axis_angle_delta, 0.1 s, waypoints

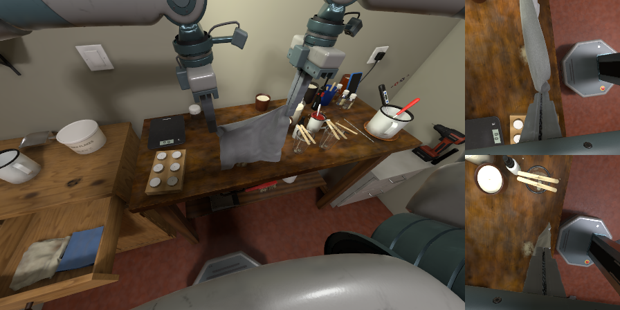R 464 -279 409, 0 10 -100, -100 0 0, 2. L 464 -50 397, 0 -7 -100, -100 0 0, 1. Base. Head -14 50. Camera 129 -21 677, 62 -16 -77, -25 -97 0

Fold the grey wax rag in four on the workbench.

right position: 0.4 0.5 -1.9; gripper: 0.0
left position: 0.4 0.6 -1.8; rotation: 0.51 -0.46 0.73 0.3; gripper: 0.0
base: 0.0 0.0 0.0
head: 0.0 -0.1
